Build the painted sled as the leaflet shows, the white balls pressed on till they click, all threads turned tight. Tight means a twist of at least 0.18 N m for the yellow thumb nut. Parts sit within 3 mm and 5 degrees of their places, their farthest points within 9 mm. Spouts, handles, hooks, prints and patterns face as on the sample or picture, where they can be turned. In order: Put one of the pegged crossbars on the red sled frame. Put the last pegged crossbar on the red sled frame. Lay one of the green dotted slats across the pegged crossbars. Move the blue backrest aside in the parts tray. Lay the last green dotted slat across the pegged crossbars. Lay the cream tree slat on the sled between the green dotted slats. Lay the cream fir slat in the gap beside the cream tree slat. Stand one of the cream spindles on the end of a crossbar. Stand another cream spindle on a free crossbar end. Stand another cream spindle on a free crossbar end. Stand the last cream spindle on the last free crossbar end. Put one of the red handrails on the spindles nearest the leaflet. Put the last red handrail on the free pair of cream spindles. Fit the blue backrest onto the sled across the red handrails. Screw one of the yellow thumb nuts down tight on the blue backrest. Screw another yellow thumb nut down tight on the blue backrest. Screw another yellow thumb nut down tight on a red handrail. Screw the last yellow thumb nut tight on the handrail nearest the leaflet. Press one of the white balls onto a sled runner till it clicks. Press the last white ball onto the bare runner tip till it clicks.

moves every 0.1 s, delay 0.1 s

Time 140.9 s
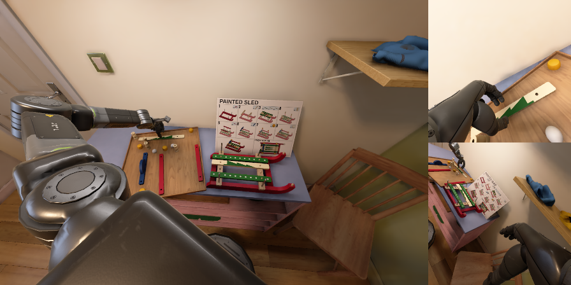C549 R648562273500600500464500593096t515488623i521606624m504606625r487607622l472604602e629561201 L417651399500600500514500401030t515476624i524431625m506431625r490460566l479461560e392557318 E534549

L501499500
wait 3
Lt500504501i499494502m500504498
Lt500515502i497482503m499517486
Lt500527501i496471501m499523470
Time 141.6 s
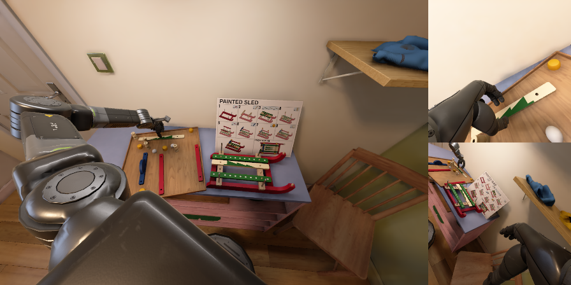C549 R648562273500600500464500593096t515488623i521606624m504606625r487607622l472604602e629561200 L418651399500600500514500401031t515476624i524430625m506431625r490460566l479461560e392557318 E534549

Lt500531498i493472497m500520459
Lt500523497i494481496m501508467
Lm501501481
Lm500501491
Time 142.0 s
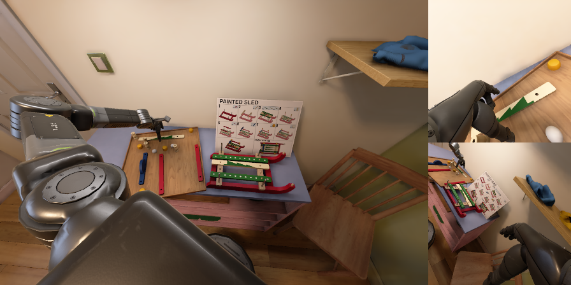C549 R648562273500600500464500593096t515488623i521606624m504606625r487607622l472604602e629561200 L418651399500600500514500401065t515508624i517399625m506456584r490460566l479461560e392557318 E534549

hold
Lt500498501i499507502
L496500500500503500500t500493501i499512501m500500499
L493501502500505500500t500489501i499515499
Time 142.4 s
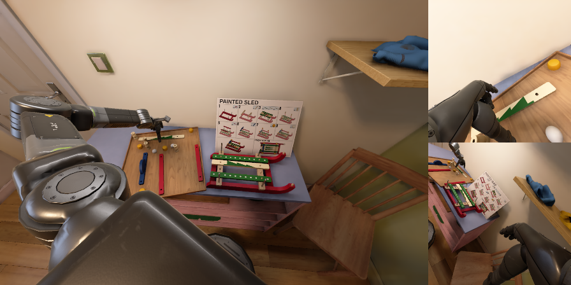C549 R648562273500600500464500593096t515488623i521606624m504606625r487607622l472604602e629561200 L418651399500600500514500401071t515512623i515396624m506457575r490460566l479461560e392557318 E534549

L493504501t500487501i500511496
L497507500i500510488
L500506500i501512484
L501502500t500499498i501511487
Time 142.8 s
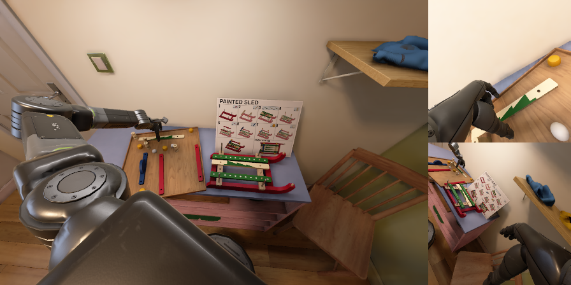C549 R648562273500600500464500593096t515488623i521606624m504606625r487607622l472604602e629561200 L416653400500600500509500400047t515497626i515414621m506456574r490460566l479461560e392557318 E534549

Lt501495493i502510493
L500499499t501491486i501503498
Lt501489483i501504500
Lt500490487i500502500
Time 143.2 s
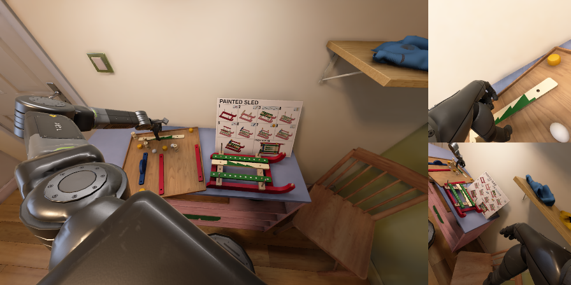C549 R648562273500600500464500593096t515488623i521606624m504606625r487607622l472604602e629561200 L416654400500600500509500400035t516491619i517427608m506456574r490460566l479461560e393557318 E534549

Lt501490493
Lt499499500i500503499m500500499
Lt500497500i500501500m501500500
Lt500501500i500501500m501500500
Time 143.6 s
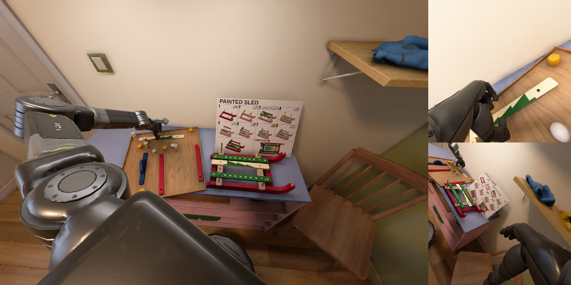C549 R648562273500600500464500593096t515488623i521606624m504606625r487607622l472604602e629561200 L416654400500600500509500400022t517480607i517429607m506456574r490460566l479461560e393557318 E534549

Lt500497498i500503499m500500499r500500499l500500499
Lt501498499i500499500m499500500r500501500l500500501
Lr500500501l500500501
Lm500500501r500500501l500500501
hold
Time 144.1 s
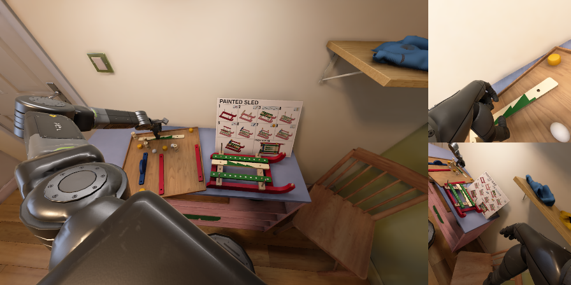C549 R648562273500600500464500593096t515488623i521606624m504606625r487607622l472604602e629561200 L416654400500600500509500400020t517478606i517430607m506456574r490460566l479461560e393557318 E534549

L500501499l500500499
L501506499
L501510499
L501513499
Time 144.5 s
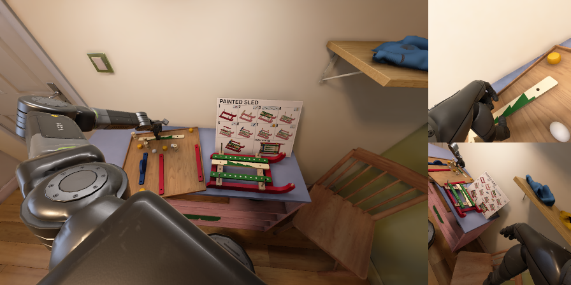C549 R648562273500600500464500593096t515488623i521606624m504606625r487607622l472604602e629561200 L416656400500600500509500400020t517478606i517429607m506456574r490460566l478461559e393558319 E534549

L501514500
L501514500
L500512500
L500509499
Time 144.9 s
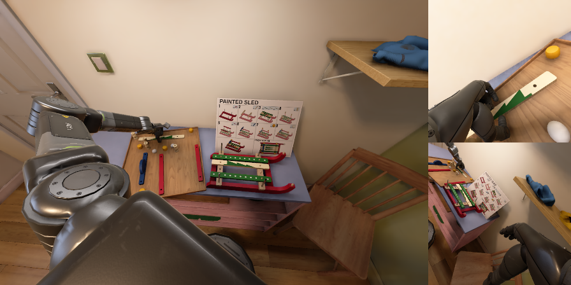C549 R648562273500600500464500593096t515488623i521606624m504606625r487607622l472604602e629561200 L416662400500600500509500400020t517478606i517429607m506456574r490460566l478461559e396560321 E534549

L500506499
hold
hold
hold
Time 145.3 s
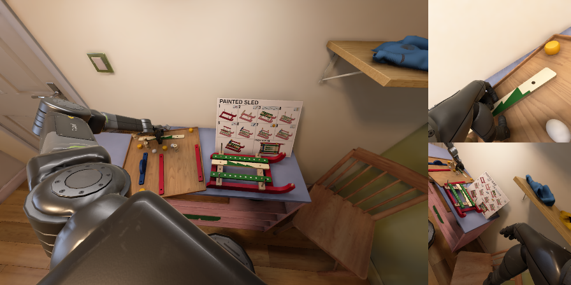C549 R648562273500600500464500593096t515488623i521606624m504606625r487607622l472604602e629561200 L416664400500600500509500400020t517478606i517429607m506456574r490460566l478461559e397562323 E534549

L500500500
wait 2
L500500499
hold
Li500499501
hold
Lt500495500i500504501
L500501499
Li500505500
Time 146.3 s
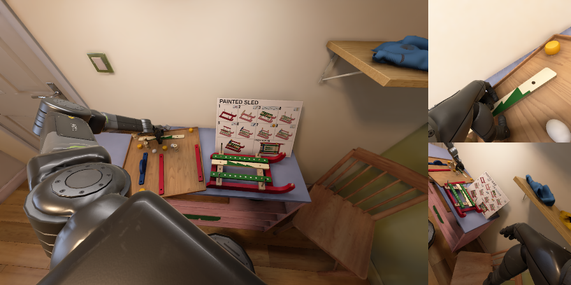C549 R648562273500600500464500593096t515488623i521606624m504606625r487607622l472604602e629561201 L416664400500600500509500400018t517476606i517431607m506456574r490460566l478461559e397562323 E534549

Lt500498500i500505500
L501500499t500498500
Li500504501
Lt500501500i500501500m500500499r500500499
Lt500499499i500503499m500500498r500500497l501500498
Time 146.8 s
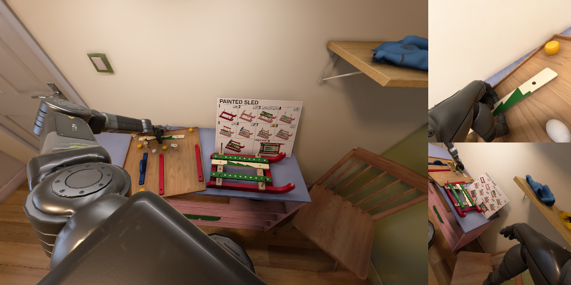C549 R648562273500600500464500593096t515488623i521606624m504606625r487607622l472604602e629561200 L416664400500600500510500400012t517473607i518435608m506456574r490460566l478461559e397562323 E534549

Lt501496498i501504498m500500497
Lm500500497r500500497l501499497
Lt501494498i501506498m500500497r500500497
L500501500m500500497r500500497l501500498
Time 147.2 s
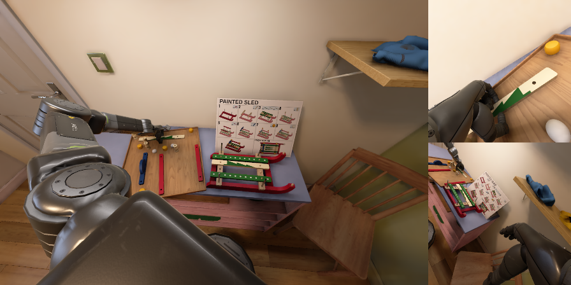C549 R648562273500600500464500593096t515488623i521606624m504606625r487607622l472604602e629561200 L416664400500600500509500400011t518472606i518436607m506456571r490460563l479460557e397562323 E534549

Lm500500497r500500497l500500498
Lt500495498m500500497r500500497l500500498
hold
Lm500500497r500499497l500499498
hold
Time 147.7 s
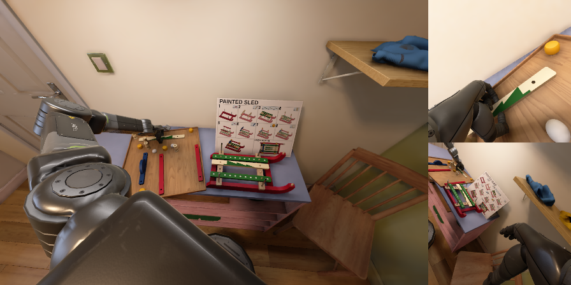C549 R648562273500600500464500593096t515488623i521606624m504606625r487607622l472604602e629561201 L416664400500600500509500400011t518472606i518435607m506456567r490460559l479460554e397562323 E534549

L500495499
L501484499500501500500i501507498m500499498r499499498l500499498
L508471494500507500500
L519462484500517500500
